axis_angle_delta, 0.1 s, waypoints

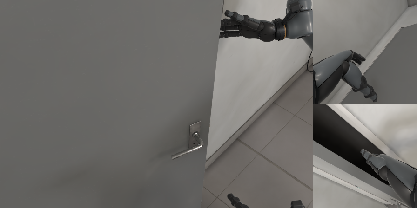R 484 -191 1391, 74 67 -4, 66 -74 -13, 31, tips 69 96 77, 33 137 103, 6 148 106, -21 140 101. L 552 231 1183, 74 -68 -2, -65 -70 -29, 96, tips 17 13 122, 29 -106 124, 6 -107 125, -18 -107 121. Camera 704 762 2256, 0 -64 -77, -100 3 -3

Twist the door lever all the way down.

right position: 0.0 0.0 0.0; gripper: 1.2; thumb: -0.5 0.3 -0.1; index: -0.3 -2.7 0.8; middle: 0.0 -2.2 1.0; ring: 0.1 -1.2 0.8
